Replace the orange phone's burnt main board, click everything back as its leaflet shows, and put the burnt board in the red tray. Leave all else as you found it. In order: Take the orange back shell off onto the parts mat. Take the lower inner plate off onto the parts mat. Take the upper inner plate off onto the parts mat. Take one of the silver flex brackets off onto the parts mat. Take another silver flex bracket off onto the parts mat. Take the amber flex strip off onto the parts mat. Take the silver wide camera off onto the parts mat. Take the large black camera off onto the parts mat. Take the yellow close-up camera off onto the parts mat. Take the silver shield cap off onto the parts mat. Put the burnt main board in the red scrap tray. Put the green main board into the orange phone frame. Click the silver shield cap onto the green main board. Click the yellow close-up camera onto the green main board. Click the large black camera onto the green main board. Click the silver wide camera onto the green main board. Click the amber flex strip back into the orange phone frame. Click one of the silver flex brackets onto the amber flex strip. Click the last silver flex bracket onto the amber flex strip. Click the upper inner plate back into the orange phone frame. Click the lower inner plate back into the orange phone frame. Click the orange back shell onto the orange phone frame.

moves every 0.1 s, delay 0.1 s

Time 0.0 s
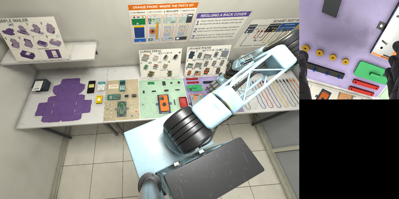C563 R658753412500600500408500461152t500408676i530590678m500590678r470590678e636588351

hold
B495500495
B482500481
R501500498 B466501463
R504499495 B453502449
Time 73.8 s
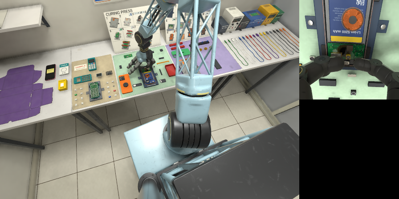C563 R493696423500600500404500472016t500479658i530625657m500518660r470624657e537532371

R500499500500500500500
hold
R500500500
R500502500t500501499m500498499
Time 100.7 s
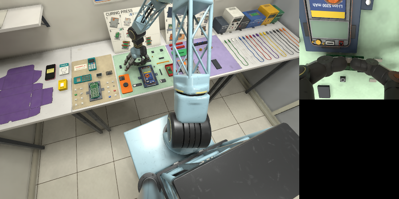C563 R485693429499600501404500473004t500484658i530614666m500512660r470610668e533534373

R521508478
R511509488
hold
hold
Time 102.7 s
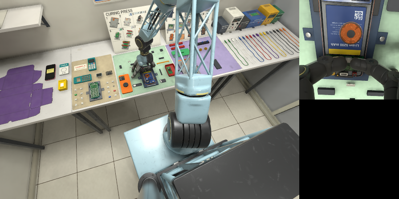C563 R494699418500600500404500472004t500484659i530608671m500512661r470595676e535532371

R500500500
R500500501
hold
hold
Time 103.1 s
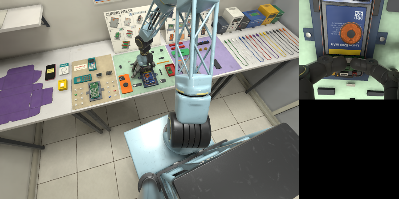C563 R494698419500600500404500472004t500484659i530608671m500512661r470595676e535532371

hold
Rt500503498i500500499m500496497
R500501500t500500499m500499500
R500500500t500499500i500501500m500501500
R500498500
R497492503t500498500m500502500
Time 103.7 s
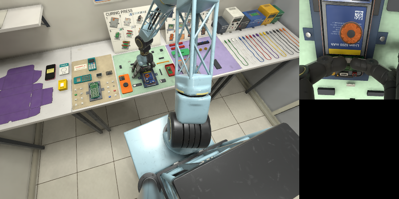C563 R494699419500600500404500472004t500484658i530604673m500512661r470595676e535532371

R491487507t500496500i500509494m500505500r500512494
R480489517t500494500i500513491m500507500r500519489
R469494526t500496500i500511491r500519488
R461498532r500516489
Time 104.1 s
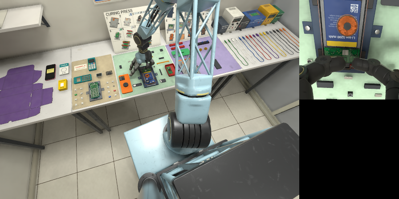C563 R490695422500600500404500472012t500481658i530614666m500516661r470605671e534531371

R458499534i500505496r500512491
R458500534i500505496
R458501535r500504497
R460503533i500505495
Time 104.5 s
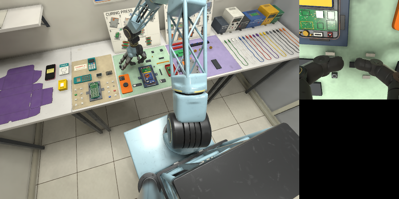C563 R474694435500600499404500472018t500478658i530619662m500520661r470622659e527540377

R464507530i500505496m500500499r500501499
R475513520r500501499
R487517511
R497512503
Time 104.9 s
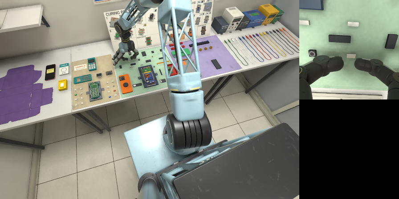C563 R460697447500600499404500472018t500478658i530624657m500519660r470623659e519550384

hold
R500500499
hold
hold
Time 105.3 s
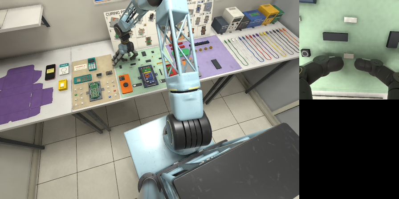C563 R459700448500600500404500472018t500478658i530625657m500519660r470623658e517552385

R500504499
R500507498
R500509498
R500507499
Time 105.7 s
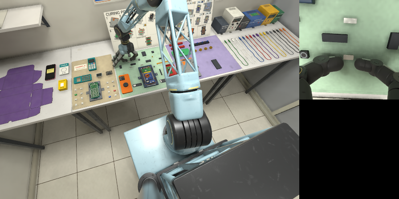C563 R459702447500600500404500472018t500478658i530625657m500519660r470623658e517553386

R500504499
hold
hold
Rt500502499m500499500
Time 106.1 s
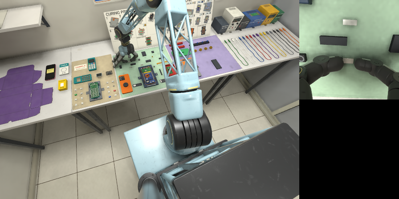C563 R459703447500600500404500472018t500478658i530625657m500519660r470623658e516554386

Rt500505499m500495500
hold
Rt500504500m500495500
Rt500500499m500499499r500501499
Ri500496503m500497498r500499501
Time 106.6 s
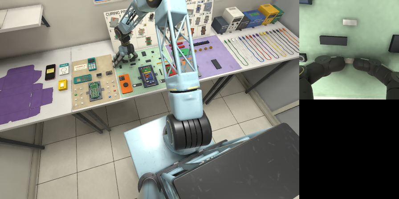C563 R459703447500600500404500472012t500481658i530625657m500517661r470623658e516554386

Ri500494505r500497503
Rt500502499i500493506m500497499r500496503
Ri500492506r500496503
Ri500493505r500496503
